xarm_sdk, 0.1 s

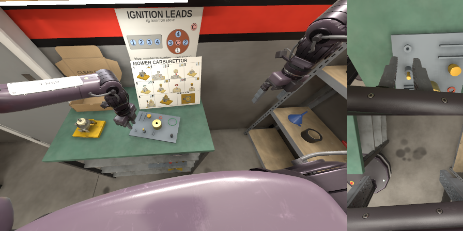R 390 -474 266, 0 0 -100, 0 -100 0, 110. L 480 150 88, 0 1 -100, 88 -47 0, 24. Base. Camera 126 -15 631, 56 -10 -82, -18 -98 0
right.set_servo_cartesian([389.7, -474.4, 266.1, -179.9, 0.2, 0.0])
right.set_gripper_position(850)
left.set_servo_cartesian([480.0, 150.3, 88.0, -179.8, -0.3, 62.1])
left.set_gripper_position(184)
base.move(0.0, 0.0, 0.0)

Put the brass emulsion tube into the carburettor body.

right.set_servo_cartesian([389.9, -474.7, 266.6, -179.9, 0.1, 0.0])
left.set_servo_cartesian([470.7, 115.3, 77.8, -179.9, 0.1, 62.4])
